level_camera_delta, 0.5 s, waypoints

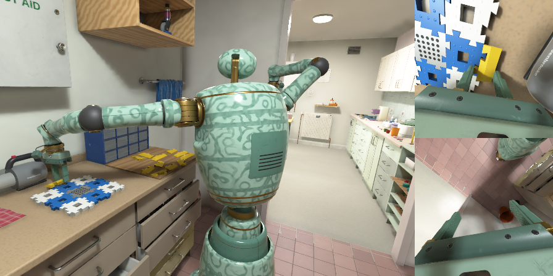R 409 117 1390, 0 100 0, -86 0 -51, 110. L -607 414 864, 11 99 -3, -92 12 37, 44. Base. Camera 445, 1 24 97, 100 -4 0

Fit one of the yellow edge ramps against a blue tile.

R500500501 L500506500499500500494 B500500500
